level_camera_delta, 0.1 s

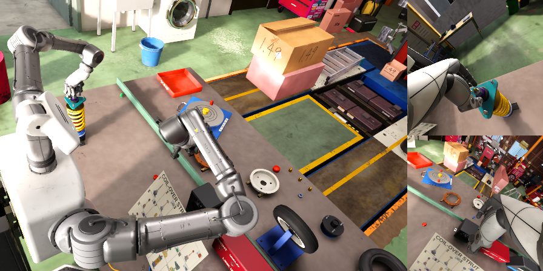R 112 895 831, -6 100 7, 79 0 62, 30, tips 14 19 122, 16 82 123, 7 47 80, -11 43 71. L -430 1064 1272, 0 100 0, 63 0 78, 19, tips 15 -26 133, 17 -75 135, 7 -48 73, -11 -44 66. Base. Camera 2171, 15 68 72, 98 -21 0

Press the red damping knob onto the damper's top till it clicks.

R500500500500500500501t500500500i499500500m500500499r500500500 L500500500500500500499t501500501i500500500m499500504r500500503
